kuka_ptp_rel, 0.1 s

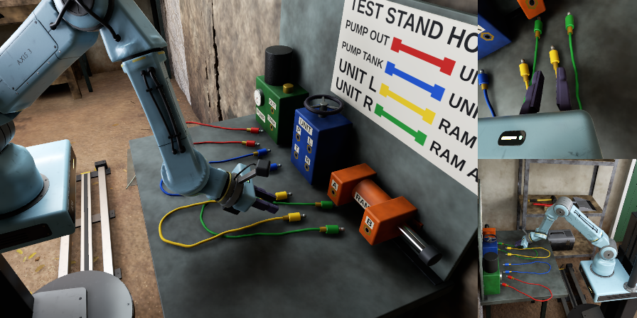R joints 18 47 -20 115 -17 -52 -139, 600 -301 57, 80 -24 -54, -29 -96 0, 22. Torso joints 504. Base. Camera 372 -734 551, 27 75 -60, 93 -36 -2

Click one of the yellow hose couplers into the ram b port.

PTP_REL {A1 0.30, A2 0.68, A3 0.21, A4 -0.81, A5 -0.48, A6 -0.14, A7 0.20}
